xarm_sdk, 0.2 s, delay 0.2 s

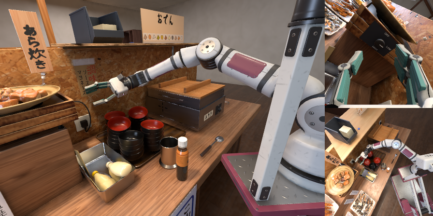R 593 720 1037, -58 80 -16, 50 51 70, 62. Camera -31 438 1219, 93 -2 -37, -4 -100 -4
arm.set_servo_cartesian([592.8, 719.7, 1036.7, 103.3, -44.3, -153.1])
arm.set_gripper_position(437)

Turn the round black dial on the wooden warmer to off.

arm.set_servo_cartesian([583.1, 735.6, 1034.9, 103.3, -44.2, -153.1])
arm.set_gripper_position(359)
